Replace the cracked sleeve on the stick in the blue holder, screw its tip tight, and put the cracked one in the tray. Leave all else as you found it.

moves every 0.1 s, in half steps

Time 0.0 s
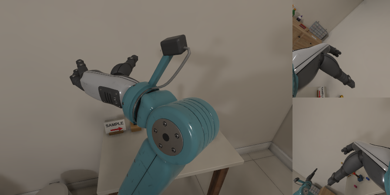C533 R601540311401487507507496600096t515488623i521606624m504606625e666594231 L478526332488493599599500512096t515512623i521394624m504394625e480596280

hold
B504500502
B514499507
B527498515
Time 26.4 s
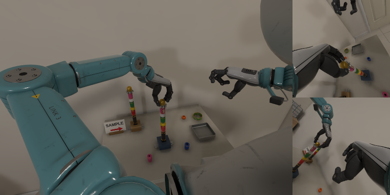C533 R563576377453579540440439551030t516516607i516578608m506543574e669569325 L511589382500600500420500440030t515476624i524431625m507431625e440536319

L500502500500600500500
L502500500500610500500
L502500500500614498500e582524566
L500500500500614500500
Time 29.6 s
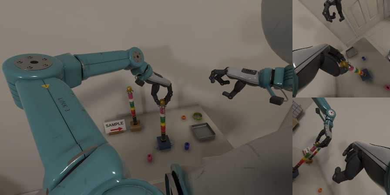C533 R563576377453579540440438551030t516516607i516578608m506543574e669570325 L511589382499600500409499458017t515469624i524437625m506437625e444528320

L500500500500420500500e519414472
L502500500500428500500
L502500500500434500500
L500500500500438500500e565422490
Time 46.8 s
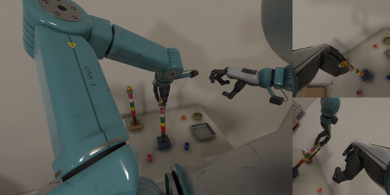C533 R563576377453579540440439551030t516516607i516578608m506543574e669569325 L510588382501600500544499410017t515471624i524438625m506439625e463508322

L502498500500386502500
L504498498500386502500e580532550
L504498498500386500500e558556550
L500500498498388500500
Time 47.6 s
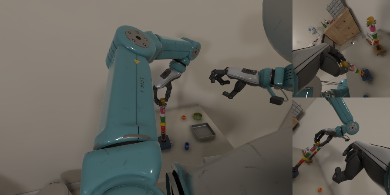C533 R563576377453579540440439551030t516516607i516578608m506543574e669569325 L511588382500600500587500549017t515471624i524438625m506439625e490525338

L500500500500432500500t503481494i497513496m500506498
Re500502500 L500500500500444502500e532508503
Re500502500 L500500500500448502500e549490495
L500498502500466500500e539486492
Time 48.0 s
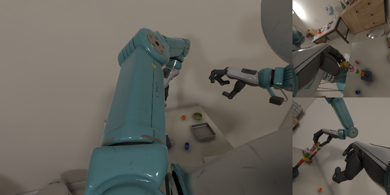C533 R563576377453579540440439551030t516516607i516578608m506543574e669570325 L511588382499600500561501579017t515471624i523438626m506439625e498527339

hold
L500498500500498498500
hold
Lt503485496i499510497m500505498
Lt501494499i499504499m500502499
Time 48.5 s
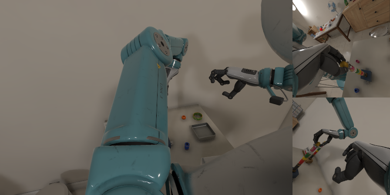C533 R563576377453579540440438551030t516516607i516578608m506543574e669570325 L511588382500600500559500581017t515471624i524438626m506439625e500526339

L500500500500506500500t500501500i500499500m500499500
L498502500500542500500t500501500e482486496
L498502500500586500500t500501500i500498500m500498500e463470490
L500500500502608498500t500502500i500498500m500497500
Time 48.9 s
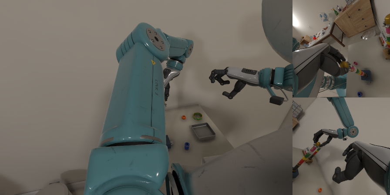C533 R563576377453579540440438551030t516516607i516578608m506543574e669569325 L510588382500600500581500559021t515473625i524436626m506438625e496523338

L502498500502612498500t500504500i500494500m500494500
L500498500500612500500t500504500m500494500e436466480
L500500500500612500500t500502500m500496500e415488484
L498502500500612500500t500499500
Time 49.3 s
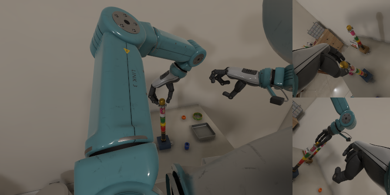C533 R563576377453579540440438551030t516516607i516578608m506543574e669570325 L511588382500600500598500480031t515477625i524431626m506431625e483516334

L500500500500612500500t500499500
L500498500500612498500
L500500500500612498500e401500459
L498502500500612498500
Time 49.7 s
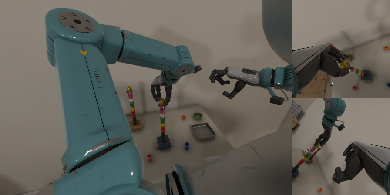C533 R563576377453579540440438551030t516516607i516578608m506543574e669570325 L511588382500600500560500420030t515476625i524430626m506431625e463514327

L498502500500612500500e408522455
L498502500500606498500
L498502500498598498500e435530464
L498502500498590498500
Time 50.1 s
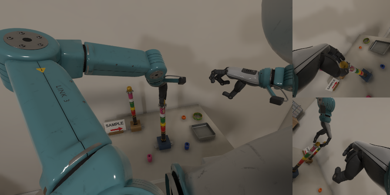C533 R563576377453579540440438551030t516516607i516578608m506543574e669570325 L511588381500600500476500403030t515476625i524430626m506431625e446519318

L500500502500584498500
L500500504500580498500
L498502502500580500500e479572512
L498502502500584500500
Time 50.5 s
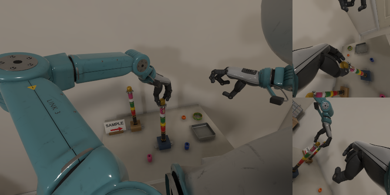C533 R563576377453579540440438551030t516516607i516578608m506543574e669569325 L511588382500600500425500434030t515476625i524430626m506431625e440530318

L498502500500588500500
L500500500500598500500
L500500500500608500500
L502502500500614498500e578522564
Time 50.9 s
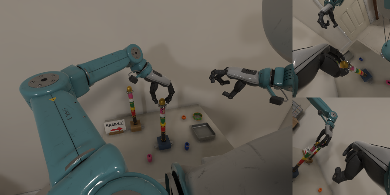C533 R563576377453579540440439551030t516516607i516578608m506543574e669569325 L510588382499600500400499498030t515476625i524430626m506431625e446542326

L502502500500616500500
L502500500500614502500
L502500500500610502500
L500500500500590502500
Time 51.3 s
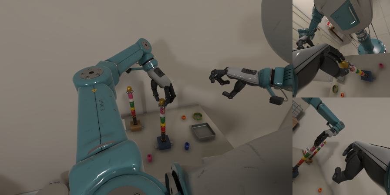C533 R563576377453579540440439551030t516516607i516578608m506543574e669570325 L511588382501600500430501572030t515476625i524430626m506431625e468544339

L500500500502568502500e578490523
L500500500502556504500e567474512
L500500500502554504500e566462506
L500498500502536502500
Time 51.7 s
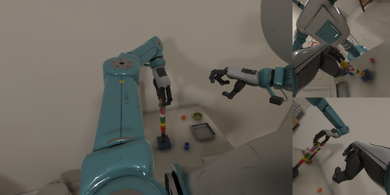C533 R563576377453579540440438551030t516516607i516578608m506543574e669569325 L511588382501600500469501595030t515476625i524430626m506431625e483540342

L498498502502514502500
Le506494501
hold
hold
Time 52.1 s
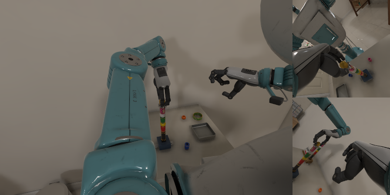C533 R563576377453579540440439551030t516516607i516578608m506543574e669570325 L511588382500600500475500597030t515476625i524430626m506431625e486538342

Lt500498500i500504499m500501500
L500500500t500494500i500507499m500505500
L500500500500498500500
Lt500495500i500505500m500505500
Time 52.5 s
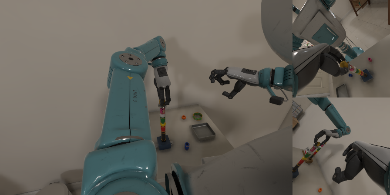C533 R563576377453579540440438551030t516516607i516578608m506543574e669570325 L511588382500600500475500597023t515472625i524435625m506434625e486538342

Lt500500499i500499500m500505500
Lm500505500
L500502500500498500500t501494498i500503499m500501499
L500502500500496500500t501485497i499507499m500503498
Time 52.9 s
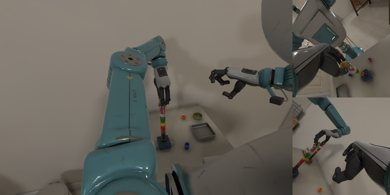C533 R563576377453579540440438551030t516516607i516578608m506543574e669570325 L511588382500600500474500597021t515473624i524436625m506438626e485538342

L500500500500484500500i499506499
L500498500500464500500t501486497i499506499m500505498
L500498500500434500500i499507498m500507497e433486486
L500498500500406500500t502487496
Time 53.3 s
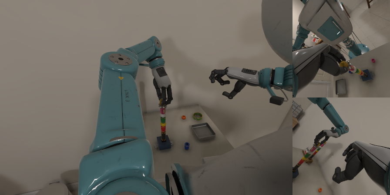C533 R563576377453579540440438551030t516516607i516578608m506543574e669570325 L511588382499600500449499586018t514469624i524437626m506436625e478537340

L498500500498392500500t503485496i499508498m500508497e379500459
L498498500500390498500t503483494i498508497m499509496
L500498500500390498500t503481494i498509497
L500498500500388500500
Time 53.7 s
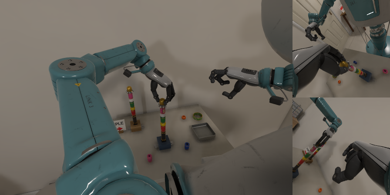C533 R563576377453579540440438551030t516516607i516578608m506543574e669569325 L511588382499600500403499525017t514469624i524437625m506436625e454535330

Re502500500 L500498500500388500500e430456435
L500498500502392498500
L500498498502402498500e481426450
L502498498502414498500
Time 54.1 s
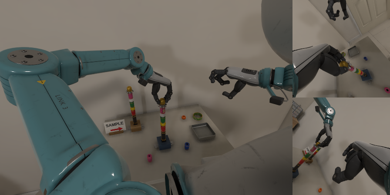C533 R563576377453579540440438551030t516516607i516578608m506543574e669569325 L511588382499600500414499450017t514469624i524437625m506436625e444524319

L502498500500422500500e547396474
L502498500500432500500
L500498500500438500500e570416486
L498498500500442500500t503482494e553448493
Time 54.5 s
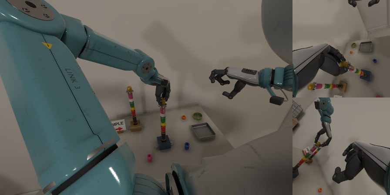C533 R563576377453579540440438551030t516516607i516578608m506543574e669569325 L511588382499600500449499414017t514469624i524437625m506436625e456504314

L498498500500438500500t503485495i499507497m500507497e536474501
L500498502500426500500t503487496i499506498m500506498e521498512
L502498502502414500500t503485496i499507498m500507498e514518527
L500498502502404500500t503483495i499508498m500508497e516534542
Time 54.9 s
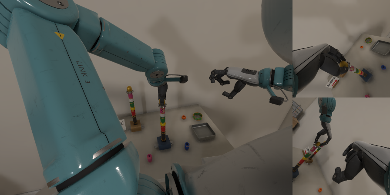C533 R563576377453579540440439551030t516516607i516578608m506543574e669569325 L511588382500600499499499400018t515469624i524437625m506436625e461503317

L500498502500396500500t503481494i498510497m500509496e527546555
L500498500500390500500
L502498498500388500500
L502498498500388502500e576532547
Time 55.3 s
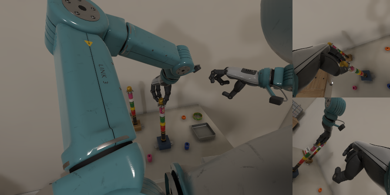C533 R563576378453579540440439551030t516516607i516578608m506543574e669569325 L511588382501600501569500428017t515469624i523437625m506436625e472509327

L502498498498390502500e555560551
L500500498498390500500
L500500498498388500500e563540530
L502500498498390500500
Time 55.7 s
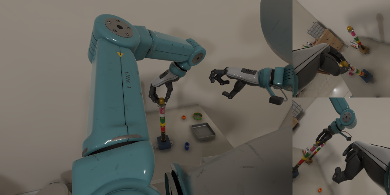C533 R563576377453579540440439551030t516516607i516578608m506543574e669569325 L511587382500600500600499501017t515469624i523437625m506437625e484519336

L502500500500392502500
L500502500500408502500
L500502500500430500500e527530511
Re498500500 L500502498498442500500e534504501
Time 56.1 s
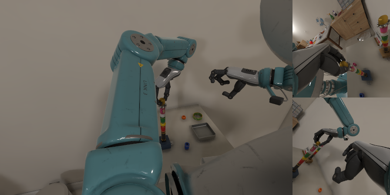C533 R563576377453579540440439551030t516516607i516578608m506543574e669569325 L511587382500600500577500563017t515469624i523437625m506437625e493528340

Re498500500 L500500498498448500500e551486495
L502494502502466500500
L502490502
L500494500t501484495i499509497m500508497
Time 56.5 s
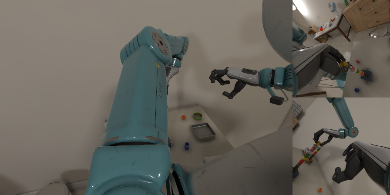C533 R563576377453579540440438551030t516516607i516578608m506543574e669570325 L511587382500600500559500581017t516469624i523437625m506437625e499526339

Lt501488496i499507498m500506498
L500500500500500500500
L500500500
L500498500
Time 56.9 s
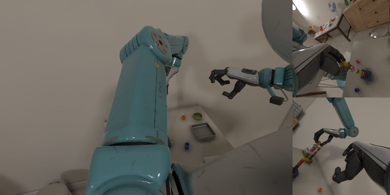C533 R563576377453579540440438551030t516516607i516578608m506543574e669570325 L511586382500600500558500581018t515470624i524437625m506437625e499526339

L500486500
L500472500
L500466500
L500470500500504500500
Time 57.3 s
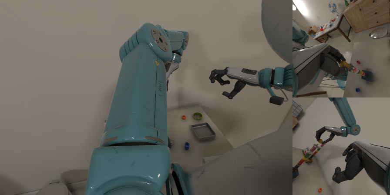C533 R563576377453579540440438551030t516516607i516578608m506543574e669569325 L511581382500600501558500581018t515470624i524437625m506437625e499524338

L500484498498538500500
L500494500498576500500e467474489
L500498500500596500500t501486497
L500498502502600498500t501484495i499508497m500507497
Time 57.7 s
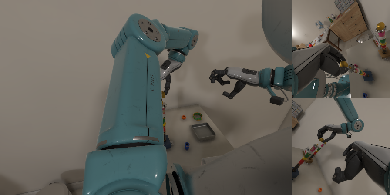C533 R563576377453579540440438551030t516516607i516578608m506543574e669570325 L511579382500600499584500555018t515470624i524437625m506437625e494519336

L500498500502600500500t501482495i499509497m500508497
L500498498500600500500t501481494i499510497m499509497
L498500498500600500500e430474475
L498502500500600498500t502482494i498509497
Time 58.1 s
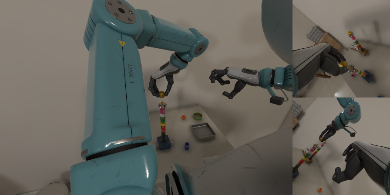C533 R563576377453579540440438551030t516516607i516578608m506543574e669570325 L511579382500600500597501474017t514469624i524438625m506436625e482510331

L500500500500600498500
R498500500 L500500500500600500500
R480502502494504495500 L500500500500600500500
R453504506487508489500 L500500500500600500500e409518463
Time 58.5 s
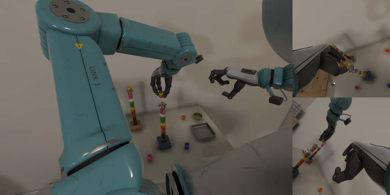C533 R562577378454580539439440552030t516516607i516578608m506543574e667570327 L511579382500600500554501416017t514469624i524438625m505437625e464510324

R429504507481510484500 L498502500498600498500
R415506508478512480500 L494502499500596498500e417534462
R409506510476514478500 L476502494506570497500
R407506509476516478500 L457502488515538493500
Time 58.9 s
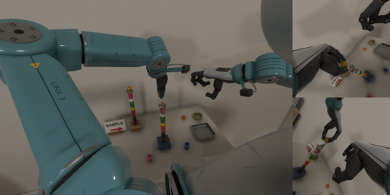C533 R548578379466589530437455564030t516516607i516578608m506543574e645568344 L510579382500600501495501400017t514469624i524438625m505437625e446516316

R407506509476516478500e370462554 L437504482519524490500
R407506509476514478500e370456540 L426504477523522488500
R407506509476514478500e369458524 L420504474527524488500
R409508510476514478500e371462510 L420504474527526488500
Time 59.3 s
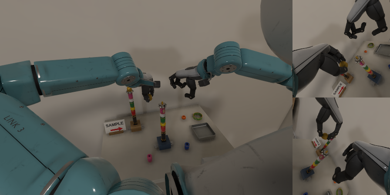C533 R526580381487598513440481578030t516516607i516578608m506543574e617560353 L495580378510598519474520406017t514469624i524438625m505437625e428528299

R417516510478514480500e380470497 L420506474525526488500
R427528509482512482500e394468490 L420506474525526488500
R453532506489508489500e439476490 L426506477525524490500
R480534502e480490496 L434506480523522490500
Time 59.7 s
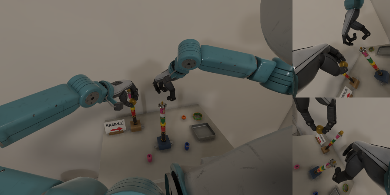C533 R512585382501600500446501584030t516516607i516578608m506543574e596553351 L479581373523591534460540418017t514469624i524438625m505437625e418543277

R496530502e502498500 L439504482521520492500
R500518502e504498502 L441504484519518492500
Re504500500 L441504484519518492500
L447502485519518494500t504482495m500509496
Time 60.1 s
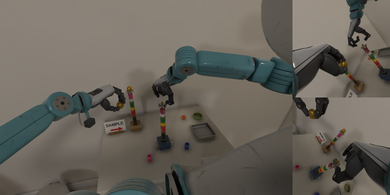C533 R511589382500600500446500584030t516516607i516578608m506543574e596553352 L466581370533584542453554430017t514469624i524438625m505437625e418553265

L455500488518516496500
L471500491513512495500
L486500497
L498500500502502500500t501488496i499507498m501506498
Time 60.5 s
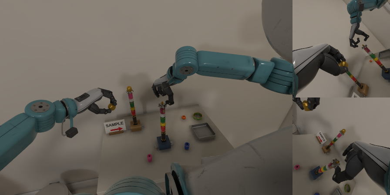C533 R511589382500600500446500584030t516516607i516578608m506543574e596553351 L460581368540579547450562439017t516469625i524438625m505437625e418555262

hold
hold
L500500500
hold
hold
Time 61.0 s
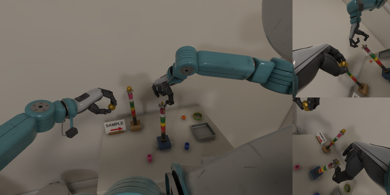C533 R511589382500600500446500584030t516516607i516578608m506543574e596553351 L460581368540579547449562440018t516470624i524438625m507437625e418555262

R500512502500502500500e502496500
R500526502e504492500
R500528502e506492501
R500524500e506496501
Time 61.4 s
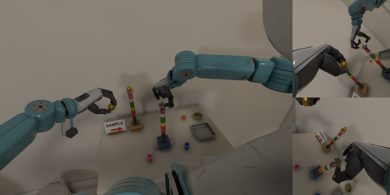C533 R511593382500600500447500585030t516516607i516578608m506543574e597552352 L460581368539579547449562440018t516470624i524438625m507437625e418555262

R500520500e504502500
R500516500
R500510498
hold
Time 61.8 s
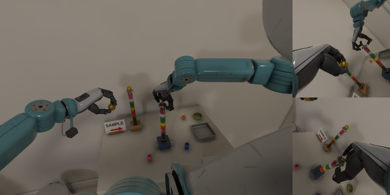C533 R511597382500600500447500585030t516516607i516578608m506543574e597553352 L460581368539579547449562440018t516470624i524438625m507437625e418555262

R500502500
hold
Rt500502499i500497500
Rt501505499i501495500
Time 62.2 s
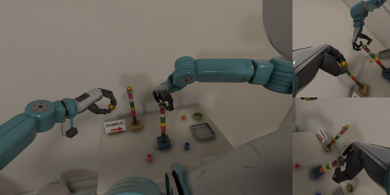C533 R511597382500600500447500585030t516516607i516578608m506543574e597553352 L460581368539579547449562440018t516470624i524438625m507437625e418555262

hold
Rt501505500i501495500
Ri500495500
Ri500495500
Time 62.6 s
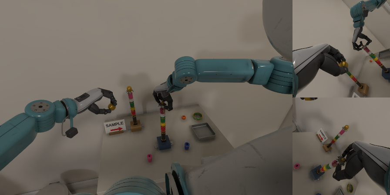C533 R511597382500600500447500585022t517521606i517572608m506543574e597553352 L460581368539579547449562440018t516470624i524438625m507437625e418555262

Rt500502500i500495500
Rt499499499i500498499m500500499 Lt500487497
Rt500503499i501496498m500500497
Rt500506498i501494497
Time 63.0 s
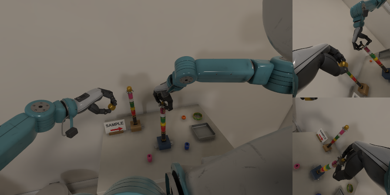C533 R511597382500600500447500585020t516521606i517569607m506543573e597553352 L460581368539579547449562440018t515470624i524438625m507437625e418555262

R500498500m500500497
R500494500t501508498i501492498m501500497
R500488500m501500497
R500486500t501505499i501494499m500500497
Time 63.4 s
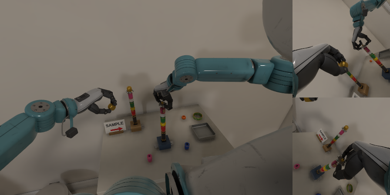C533 R511596382500600500447500585018t517523606i517568607m506543570e597552352 L460581368539579547449562440018t515470625i524438625m507437625e418555262

R500488500t500503499i501496499m500500497
Rm500500497
Rm500500497
R500498500
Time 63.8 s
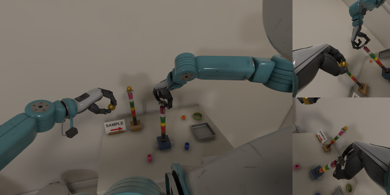C533 R511594382500600500447500585018t517523607i517569608m507544565e597551352 L460581368539579547449562440018t515470625i524438625m507437625e418555262

hold
Rm500501499
hold
hold
R500474502e500468500
